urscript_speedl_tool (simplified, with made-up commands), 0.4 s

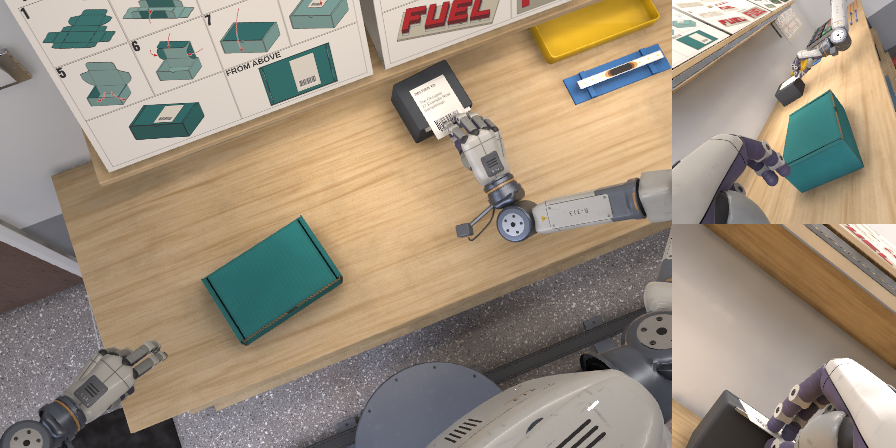R 207 1253 500, -40 53 75, -25 -85 47, 3, tips 15 37 125, 21 55 126, 4 55 125, -13 52 121, -28 51 109. L -338 1179 38, 23 94 26, -63 34 -70, 70, tips 15 -4 125, 23 -90 125, 6 -89 125, -10 -40 66, -22 -39 59. Base. Camera 1332, -1 97 24, 100 1 0

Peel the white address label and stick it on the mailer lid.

right: speedl(in_tool([0.000, 0.042, -0.015, 0.00, 0.00, 0.00]), a=5)
right: rq_move(255)
right: set_thumb([0.000, 0.006, -0.003])
right: set_index([0.001, -0.007, -0.004])
right: set_middle([0.000, -0.007, -0.003])
right: set_ring([0.002, 0.000, 0.000])
right: set_little([0.000, 0.000, 0.000])
left: speedl(in_tool([0.000, 0.000, 0.000, 0.00, 0.00, 0.00]), a=5)
left: rq_move(69)
left: set_thumb([0.000, 0.000, 0.000])
left: set_index([0.000, 0.000, 0.000])
left: set_middle([0.000, 0.000, 0.000])
left: set_ring([0.000, 0.000, 0.000])
left: set_little([0.000, 0.000, 0.000])
set_base([0.000, 0.000, 0.000])
